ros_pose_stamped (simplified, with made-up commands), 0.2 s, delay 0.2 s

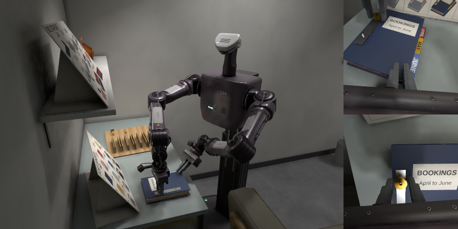R 547 -3 55, 0 -1 -100, -38 -92 1, 30. L 370 -47 52, 78 -16 -61, -20 -98 0, 7. Base. Camera 1115 687 834, -63 -67 -40, -73 69 0
right_pose: {position: {x: 0.5471, y: -0.0028, z: 0.0552}, orientation: {x: 0.981, y: -0.194, z: 0.002, w: 0.003}}
right_gripper: {position: 0.0304}
left_pose: {position: {x: 0.3696, y: -0.0468, z: 0.0516}, orientation: {x: 0.893, y: -0.091, z: 0.438, w: 0.045}}
left_gripper: {position: 0.0073}
base: {forward: 0.0000, left: 0.0000, turn_left: 0.000}

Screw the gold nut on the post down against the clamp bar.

right_pose: {position: {x: 0.5476, y: -0.0033, z: 0.0559}, orientation: {x: 0.996, y: -0.086, z: 0.001, w: 0.003}}
right_gripper: {position: 0.0345}
left_pose: {position: {x: 0.3697, y: -0.0461, z: 0.0480}, orientation: {x: 0.895, y: -0.093, z: 0.435, w: 0.043}}
left_gripper: {position: 0.0086}
base: {forward: -0.0002, left: -0.0001, turn_left: 0.000}
